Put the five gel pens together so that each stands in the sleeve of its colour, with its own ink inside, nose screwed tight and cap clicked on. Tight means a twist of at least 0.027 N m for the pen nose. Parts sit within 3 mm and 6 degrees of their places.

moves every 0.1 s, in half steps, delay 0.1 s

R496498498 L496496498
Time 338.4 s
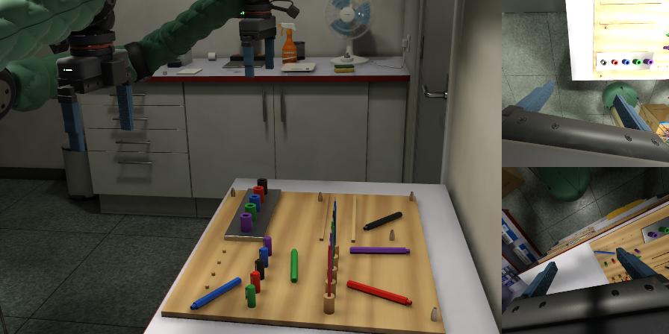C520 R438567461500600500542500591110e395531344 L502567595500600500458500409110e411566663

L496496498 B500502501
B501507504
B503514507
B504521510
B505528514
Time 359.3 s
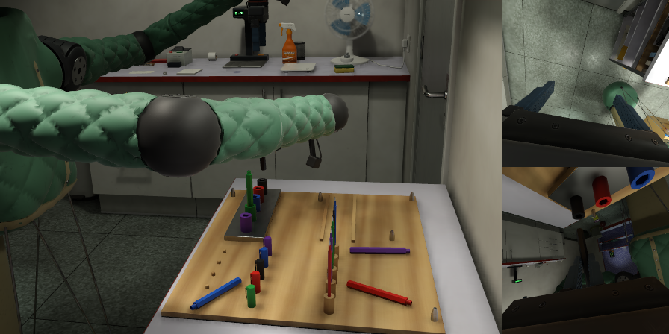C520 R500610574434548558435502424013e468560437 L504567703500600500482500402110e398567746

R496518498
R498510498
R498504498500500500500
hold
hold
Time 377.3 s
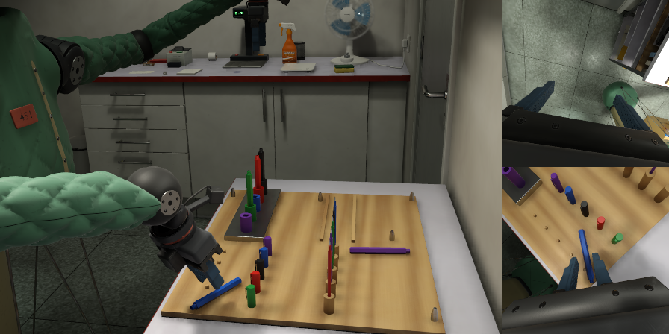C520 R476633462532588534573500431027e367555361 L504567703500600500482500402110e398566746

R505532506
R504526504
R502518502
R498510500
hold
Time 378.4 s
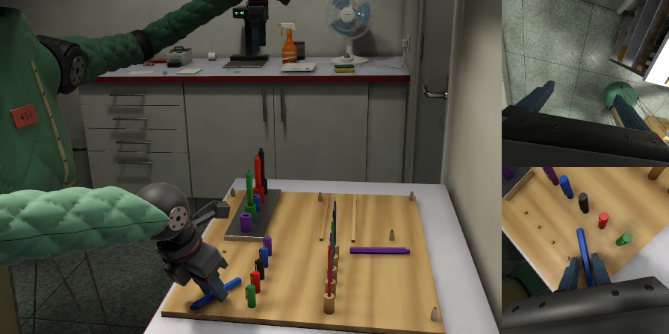C520 R477639464531588534573501431013e371557362 L504567703500600500482500402110e398566746

hold
hold
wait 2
R489468495504504504500e494488501
R478436498509510513500e484480498
R455418531518522532500e502476502
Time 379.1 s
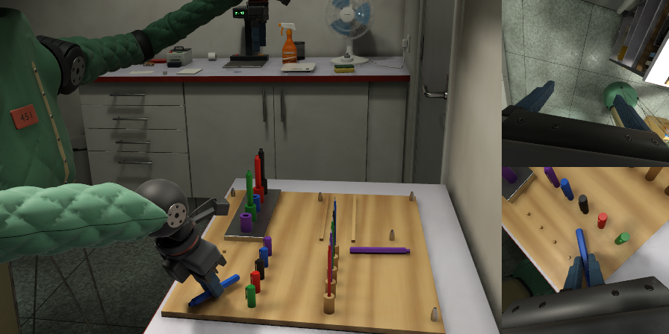C520 R476634463529588536570506429013e368555362 L504567703500600500482500402110e398567746

R439422573524534552500e539472508
R443434609525540564500e582466517
R459444625523540568500e616466532
R482452631519538568500e637466544
R496454633513538569500e649470555
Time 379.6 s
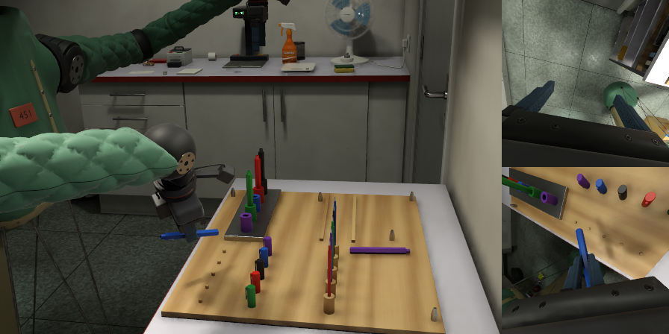C520 R465618489497587549529548417013e387547367 L504567703500600500482500402110e398566746

R508454634509538569500e656470570
R518458635504536572500e662474583
R532462627499534570500e655480594
R544464626495532571500e652488604
R555470619491528569500e643498612
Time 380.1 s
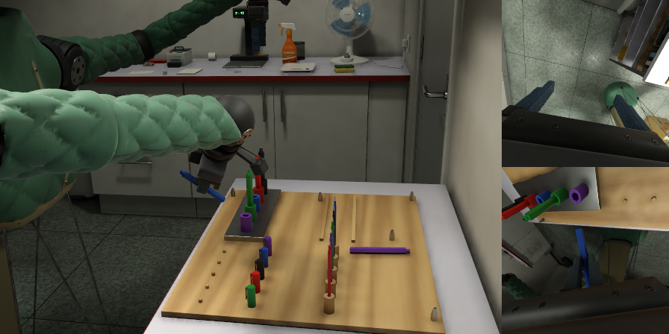C520 R474607526460571558465546419013e425540387 L504567703500600500482500402110e398567746

R564474610489526568500e633508619
R568482595486522562500e617516616
R568492575486518556500e598520608
R564508554487512548500
R554518534488510539500
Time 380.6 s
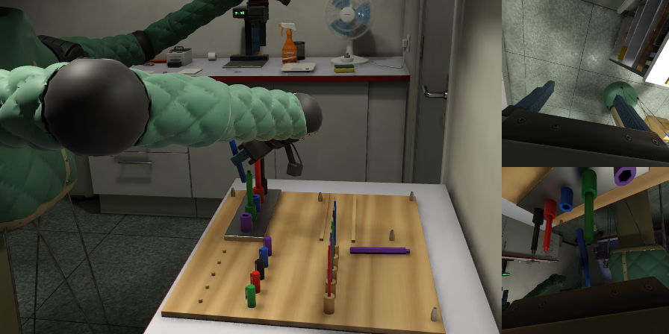C520 R492606546437552558437511423013e453542413 L504567703500600500482500402110e398567746

R534528516491506527500
R517532506492504517500
R504526500497502508500
R498518498
R498510498
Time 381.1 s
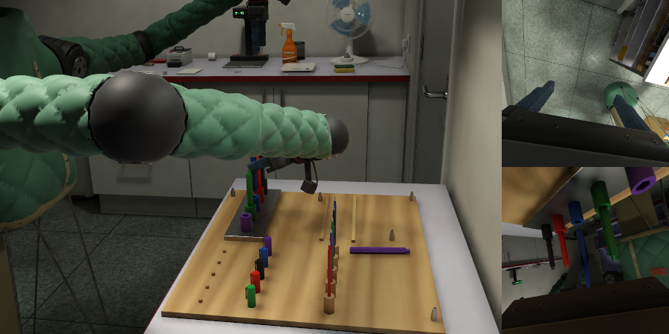C520 R495612548433546558435500424013e458548420 L504567703500600500482500402110e398567746

R498504498
hold
hold
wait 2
R498498498500492500500
R498500500500484500500
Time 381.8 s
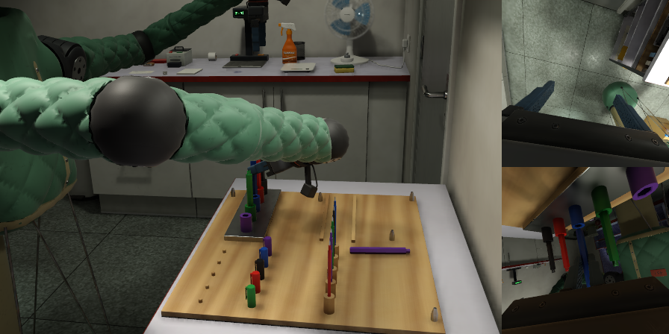C520 R495613548433546558435500424013e459549421 L504567703500600500482500402110e398567746

R498502500500486500500
R498504498
R498506498
R496508498
R496508498
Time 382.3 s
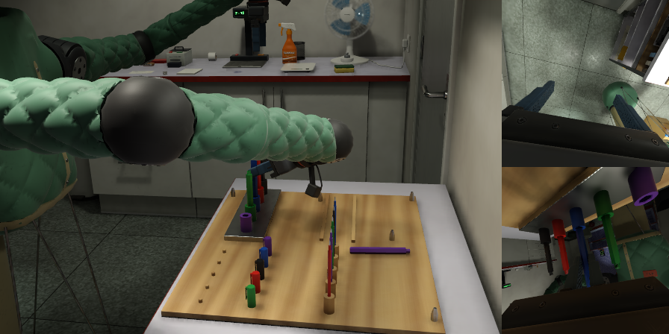C520 R496615548429546553441500419013e460550424 L504567703500600500482500402110e398567746

R498508498
R498508498
R498510498
R498510498
R498508498
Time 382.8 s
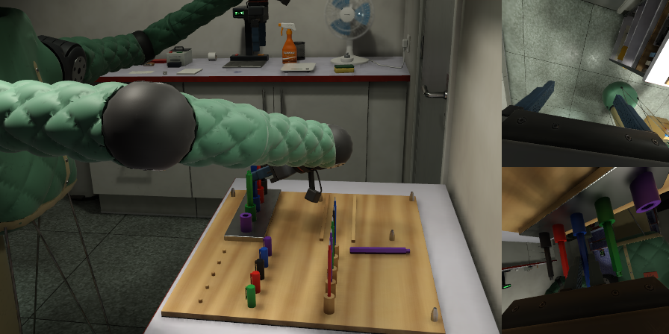C520 R495618548429546553441500419013e461552424 L504567703500600500482500402110e398567746

R498508498
R498508498
R498508498
R498508498
R498510498
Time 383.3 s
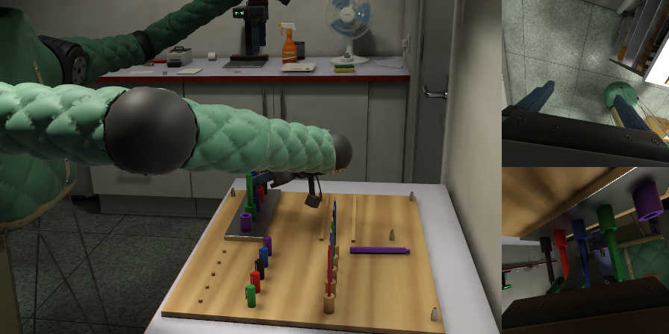C520 R495620548429546553441500419013e461553424 L504567703500600500482500402110e398567746

R498510498
R498508498
R498506498
R498504498
hold
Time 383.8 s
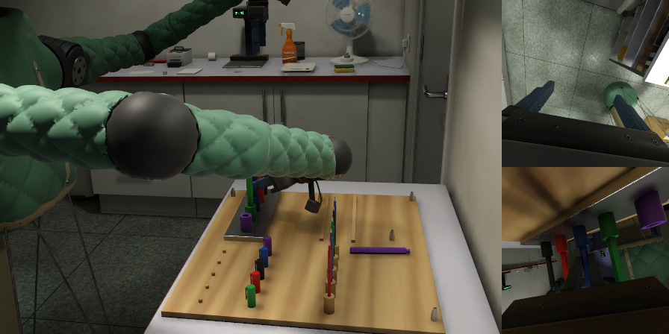C520 R495623548429546553441500419013e461555424 L504567703500600500482500402110e398567746

hold
hold
R498496498500500498511
hold
hold
R498498498
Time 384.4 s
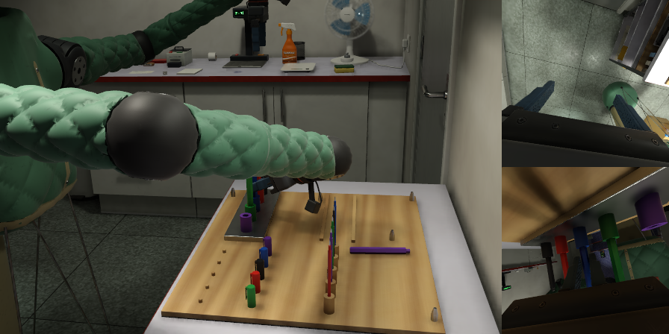C520 R495623548429547553441500419024e461554424 L504567703500600500482500402110e398567746

hold
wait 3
R515472486500498498500e507486513
R533446472497496492503
R565438451493490475500
R585452431487480457500
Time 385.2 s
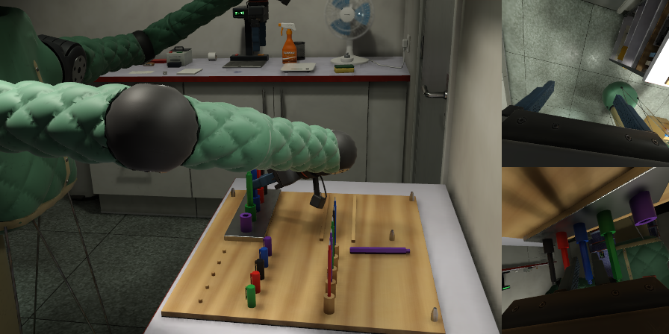C520 R500617544430550550442502418024e461547424 L504567703500600500482500402110e398567746

R602474417484474447500
R613492410482470444500e510444533
R615510407480468446500e514456541
R618514403476464446500
R615522405474462448500
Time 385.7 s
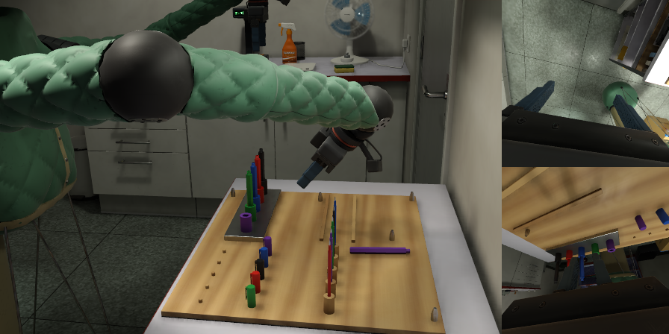C520 R531615520454586522471509405027e461533429 L504567703500600500482500402110e398567746

R613526406475464452500
R602528415480474466500
R588534424488486481500e524524538
R568542440495494492500
R548544457
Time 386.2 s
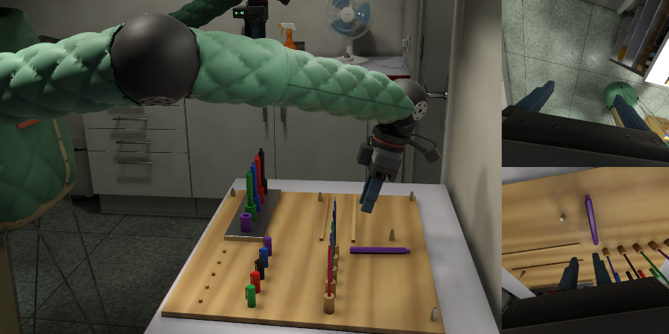C520 R555622500473596503490500400027e464534435 L504567703500600500482500402110e398567746

R523546473
R505540487
R497528494
R496518498
R496512498
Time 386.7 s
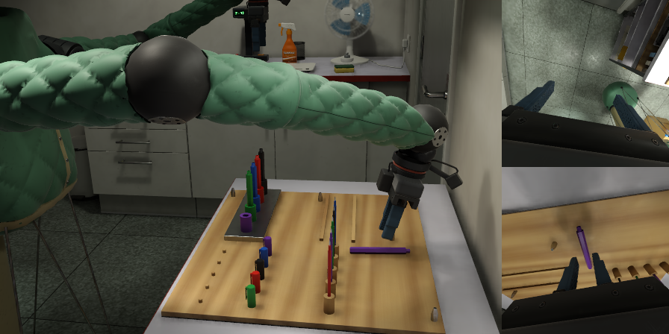C520 R558631497474596502491500400027e466539436 L504567703500600500482500402110e398567746

hold
hold
hold
hold
R496512498
R494526499
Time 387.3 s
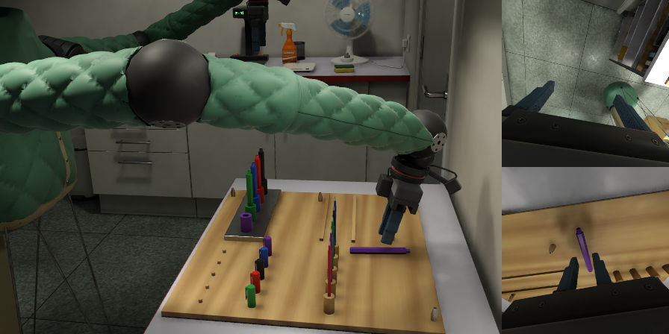C520 R558633497474597502491500400027e466540436 L504567703500600500482500402110e398567746

R492532499
R494526499
R494520499
R494510499
R496502498
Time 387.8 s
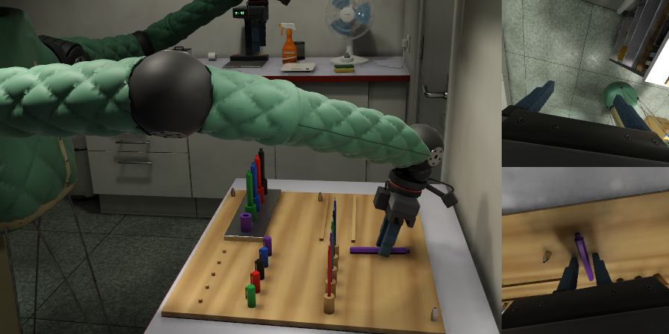C520 R557640497474597502491500400027e467544436 L504567703500600500482500402110e398567746

hold
R498500498500500498473
hold
hold
hold
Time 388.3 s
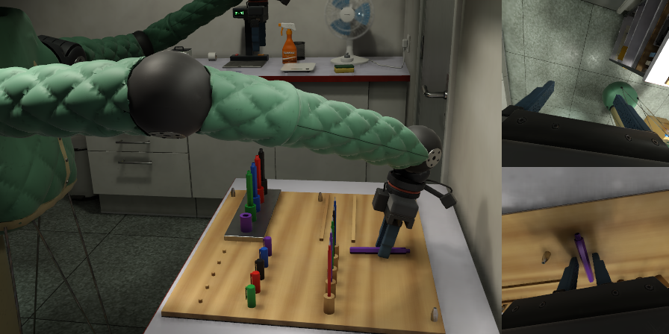C520 R557640497475597502491500400014e466544436 L504567703500600500482500402110e398567746

hold
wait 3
R500466498
R498432500
R473400511e492448499
R442398522504498500500e480440482
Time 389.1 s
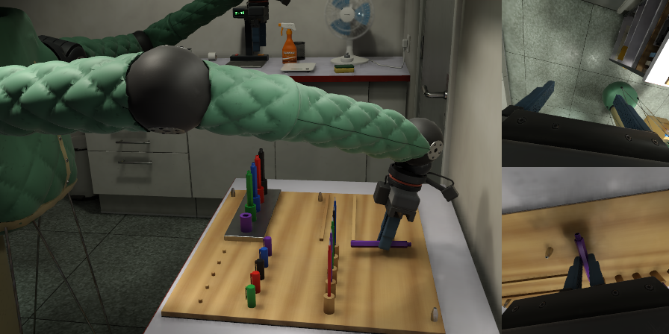C520 R557632497475597502491500400013e465537434 L504567703500600500482500402110e398567746

R421408529518488496500
R411428530535474492500
R414452527551462485500
R418460527560454476500
R418466527563452469500
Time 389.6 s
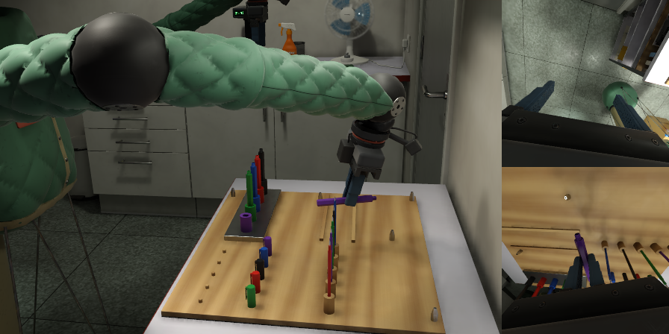C520 R538613505481596522512525404013e449534411 L504566703500600500482500402110e398567746

R419468529561452465500
R417470529558456460500e428580413
R417472531557458452500e423582418
R417474529555462448500
R417478529552464444500
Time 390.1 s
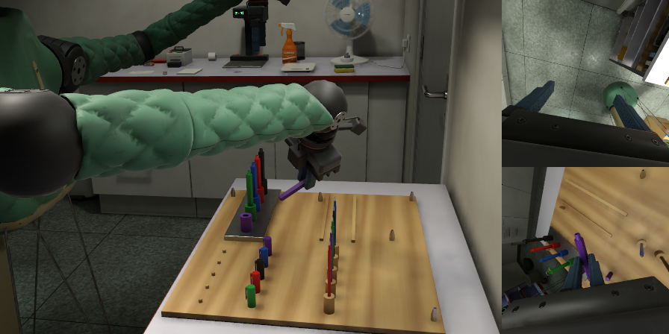C520 R517606513497578562560551439013e428552387 L504567703500600500482500402110e398567746

R414482527552468438500
R416486527550472436500
R420494527544480437500
R430502526538484442500
R446516518533490448500
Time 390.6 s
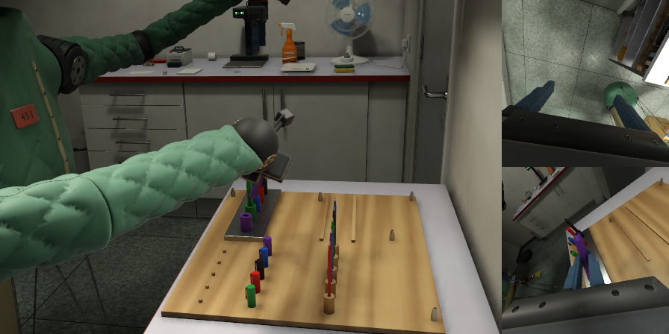C520 R497603521512546588593526474013e407577375 L504566703500600500482500402110e398567746

R463528512526494457500
R479532506519496468500e468578501
R490532501512498479500
R498524498507500489500
R498518498504500496500
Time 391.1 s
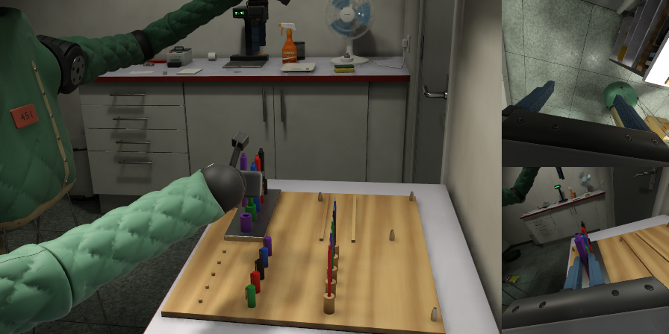C520 R491610523519526595598501481013e398593375 L504567703500600500482500402110e398567746

R498510498
R498506498
hold
hold
hold
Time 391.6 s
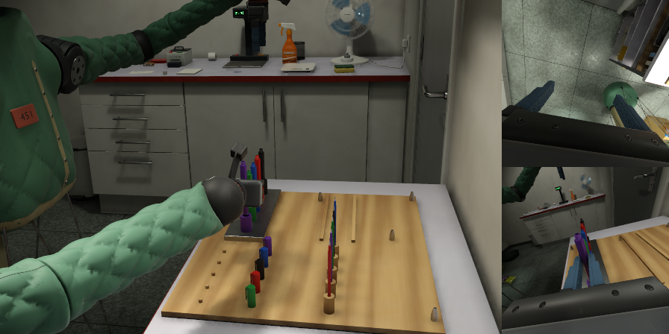C520 R491612523519525595598500481013e398595375 L504567703500600500482500402110e398567746

R498498498
R498502498
R498506498
R498508498
R498508500
R498510500
R498512498
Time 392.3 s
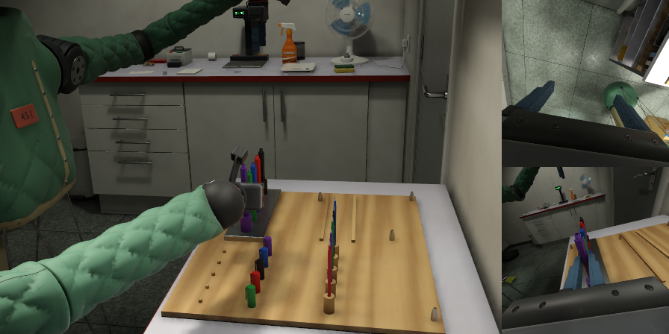C520 R491614523519525595598500481013e398597376 L504567703500600500482500402110e398567746

R498510496
R498508496
R498508496
R498508496
R498510496
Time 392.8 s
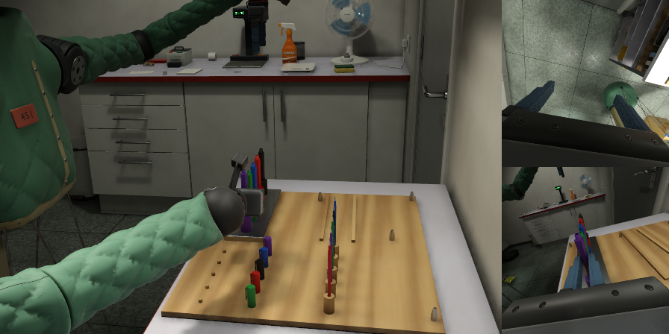C520 R491617523519524595598500481013e397599376 L504567703500600500482500402110e398566746

R498510496
R498510496
R498508496
R498508496
R498508496
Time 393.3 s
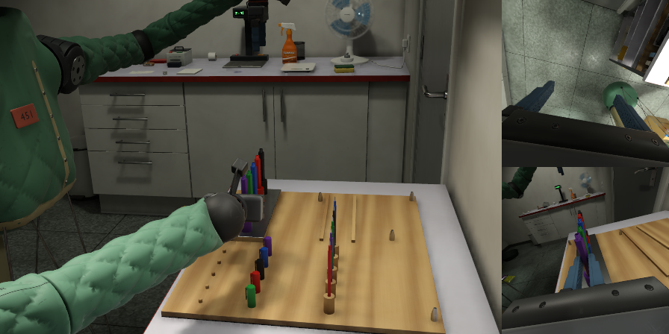C520 R491621523519524595598500481013e396600377 L504567703500600500482500402110e398566746

R498510496
R498508496
hold
hold
hold
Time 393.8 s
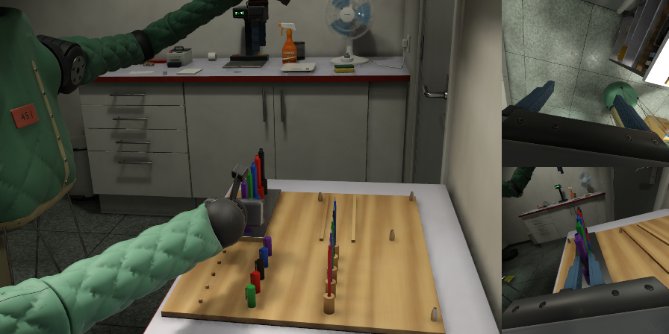C520 R491622523519524595598500481013e396601377 L504567703500600500482500402110e398566746

R498498496498500500511
hold
hold
hold
hold
hold
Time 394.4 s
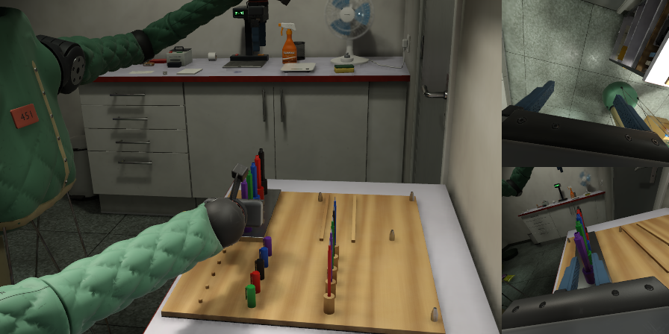C520 R491622523519525595598500481024e396601377 L504567703500600500482500402110e398567746

hold
hold
R494476479
R493454456494502505494
R500444446482506520500e493434477
R511446449469510533500e515428486
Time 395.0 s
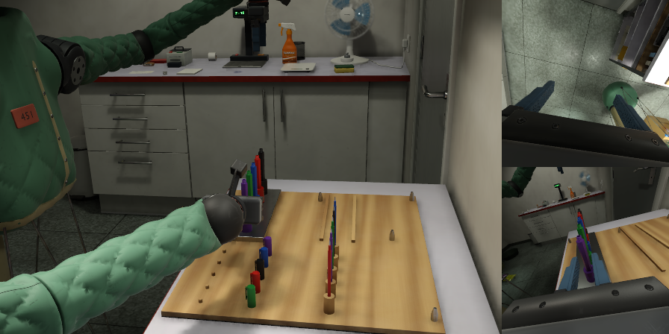C520 R490617517519529594598502479024e394593373 L504567703500600500482500402110e398567746

R529450453460514540500e538440502
R552452456455520545500e562458518
R566458461453526545500e584460531
R574460462452530543500
R575464466452532539500
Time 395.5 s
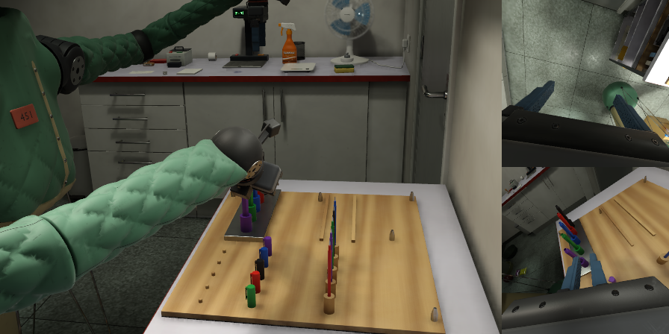C520 R502606506515566574587527458018e408579376 L504567703500600500482500402110e398567746

R575466468450534538500
R577468470449536534500
R579470469447538532500
R577478470449540528500
R569488472454536521500e586430575
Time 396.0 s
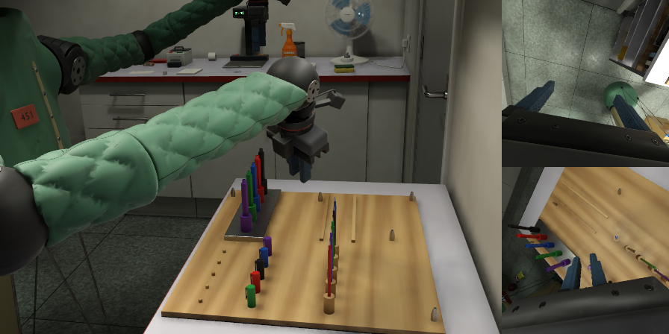C520 R522598498507594535558524423018e432559391 L504567703500600500482500402110e398567746

R554504478459532514500e572446569
R539518484463528510500e563466564
R521532490471522507500e547488549
R508532495480514504500
R500528498488508501500
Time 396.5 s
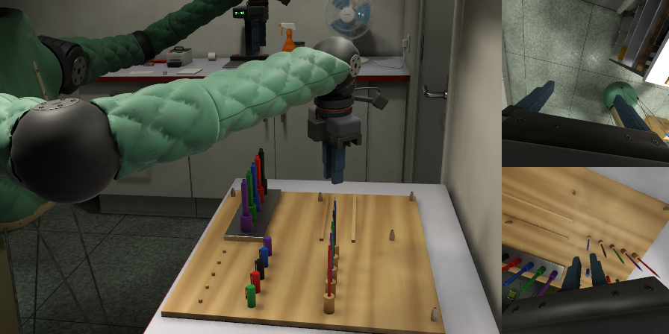C520 R533602493500600504535503406018e444550402 L504567703500600500482500402110e398567746

R498520498494504501500
R498512498
hold
R496500500
hold
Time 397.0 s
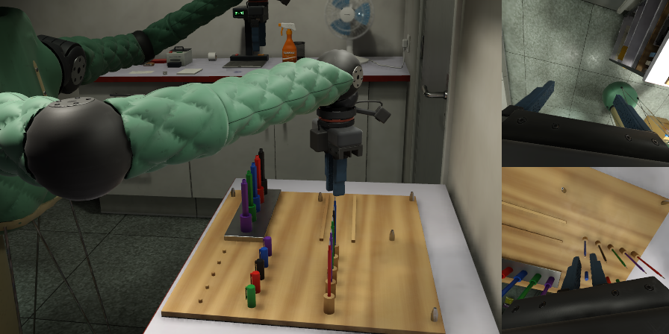C520 R533606493500600500532500405018e445551403 L504567703500600500482500402110e398567746

hold
R498500498
R498510498
R498522498
R498526498
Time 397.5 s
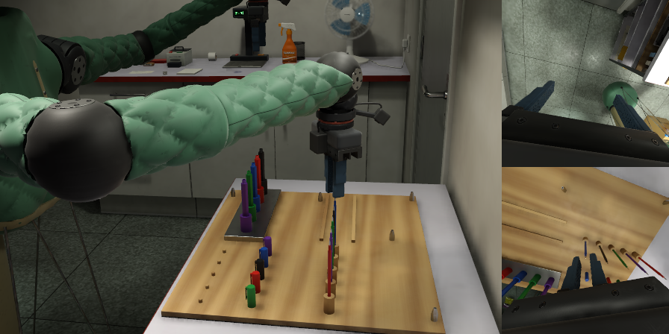C520 R533609494500600500532500405018e445552403 L504567703500600500482500402110e398567746

R498522498
R498514498
R496508500
hold
R498500498
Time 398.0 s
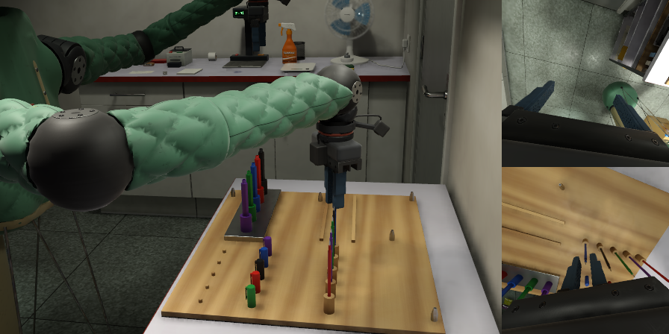C520 R533613494500600500533500405018e445554403 L504567703500600500482500402110e398567746

R498498498500500500482
R498498498
hold
hold
hold
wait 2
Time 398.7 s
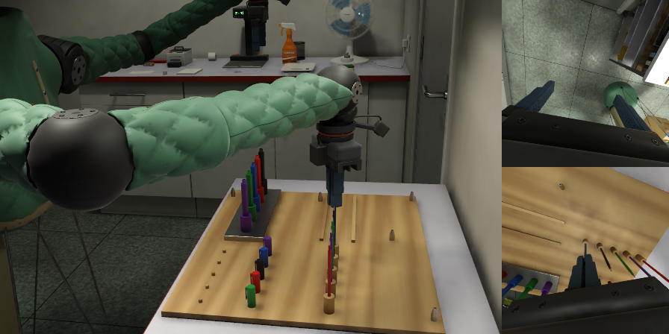C520 R533613494500600500533500405003e445554403 L504567703500600500482500402110e398567746

hold
R498468498
R496436500
R487404511
R475396529e512454519
R459404553e519454528
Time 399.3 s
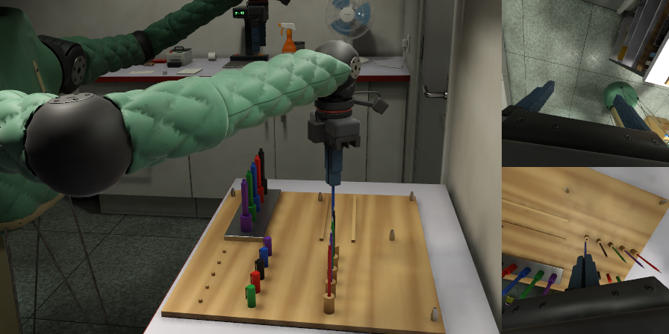C520 R530594498500600500532500405003e445547403 L504567703500600500482500402110e398567746

R445422572e524462534
R437438585e528470539
R435440589e529468541
R433446590
R431448590
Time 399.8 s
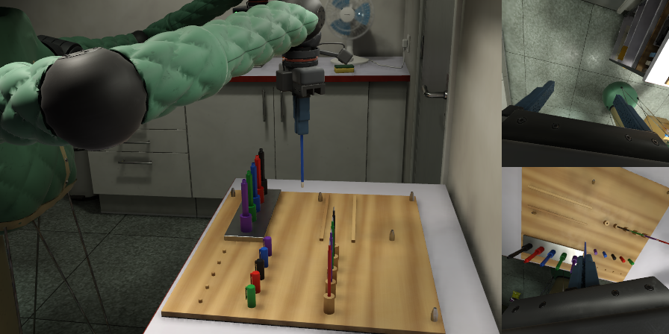C520 R517580518500600499532499405003e450537411 L504567703500600500482500402110e398567746

R429452592
R431458590
R433464588
R438474581
R450496564
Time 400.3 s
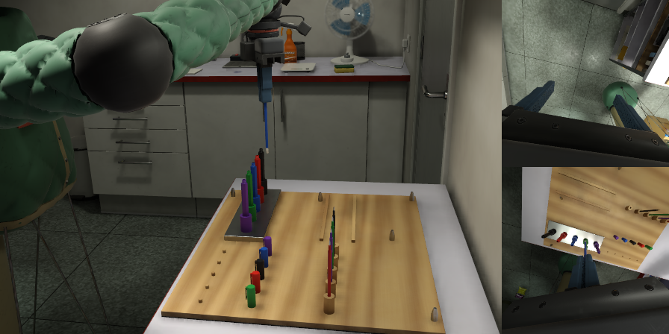C520 R499570543500600499532499405003e457529423 L504567703500600500482500402110e398567746

R463516548
R478528524
R489532507
R496526498
R498516498e507510507
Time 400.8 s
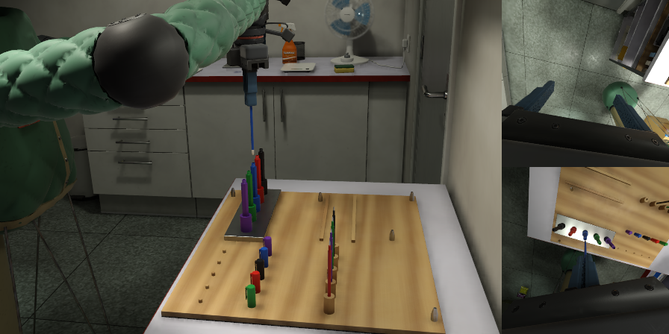C520 R496577548500600500532500405003e460532427 L504567703500600500482500402110e398566746

R498506498e505504506
R496502500
hold
R498498498
hold
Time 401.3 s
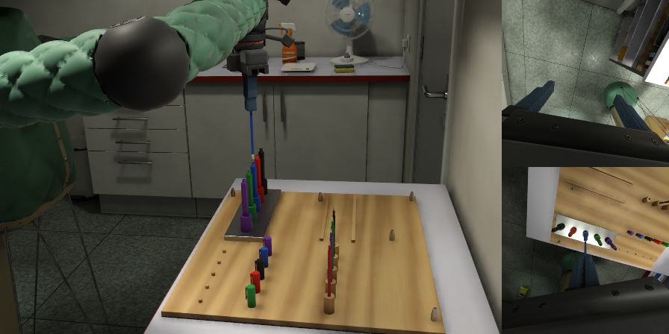C520 R496578548500600500533500405003e460532427 L504567703500600500482500402110e398567746

hold
hold
R498498498
R498502498
R500506498500500502500
R500508496
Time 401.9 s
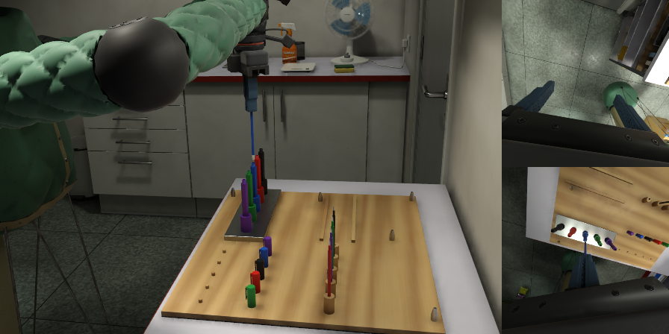C520 R496579548499600500533500405003e460532427 L504567703500600500482500402110e398567746

R498510496
R496510498
R496508498
R498498498
hold
